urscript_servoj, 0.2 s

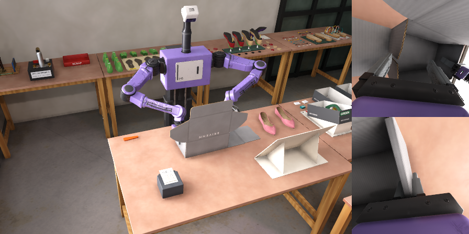R joints 73 50 82 113 35 83 44, 467 -166 64, 23 0 -97, 3 -100 0, 14. L joints 84 60 76 123 56 52 62, 455 111 129, 29 -44 -85, 5 -88 47, 94. Torso joints 789. Base. Camera 1868 -647 1255, -79 25 -56, 30 95 1
servoj([1.2745, 0.8794, 1.4304, 1.9787, 0.6047, 1.4500, 0.7708]) # right
rq_move(216) # right
servoj([1.4611, 1.0428, 1.3183, 2.1476, 0.9815, 0.8995, 1.0887]) # left
rq_move(0) # left
set_torso([0.789])
set_base([0.000, 0.000, 0.0000])

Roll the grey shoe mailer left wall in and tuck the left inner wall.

servoj([1.2525, 0.8794, 1.4209, 1.9680, 0.5678, 1.4116, 0.7903]) # right
rq_move(227) # right
servoj([1.4952, 1.0730, 1.3290, 2.1734, 1.0215, 0.9309, 1.0552]) # left
set_base([0.000, 0.000, -0.0005])
